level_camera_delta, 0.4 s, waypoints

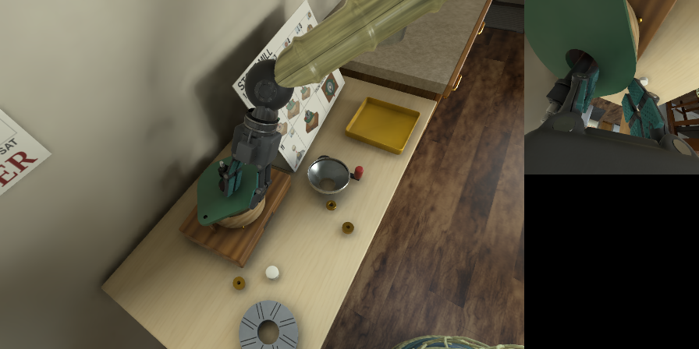R -98 521 322, -32 86 -39, 87 10 -48, 50. Camera 675, -9 82 57, 99 12 0

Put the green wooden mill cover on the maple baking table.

R512398492500499500490
